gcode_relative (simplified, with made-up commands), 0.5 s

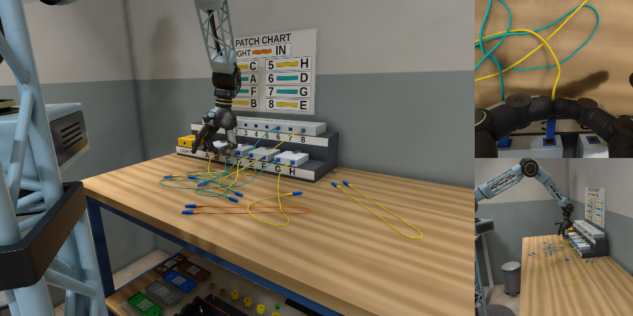R 681 -410 60, 2 16 -99, 76 64 12, 0, tips 0 -12 158, 30 95 176, 0 8 160, -30 95 176. Base. Camera -366 -271 347, 94 -19 -28, -21 -98 -4

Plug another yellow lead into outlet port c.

G91 G1 X10.0 Y-11.9 Z-0.1 A-0.3 B-0.3 C0.5 S0.0
